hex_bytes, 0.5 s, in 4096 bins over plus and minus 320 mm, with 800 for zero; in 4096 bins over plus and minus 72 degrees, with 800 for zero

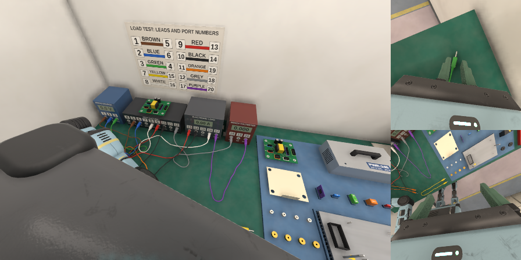R 339 123 117, 0 100 0, 89 0 -46, 110. L -498 558 296, -39 86 -31, -64 -1 77, 24. Base. Head 28 47. Camera 616, 0 73 68, 100 0 0

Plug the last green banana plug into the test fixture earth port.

8008008008008008000007858028D77E0804846C88800800800800800
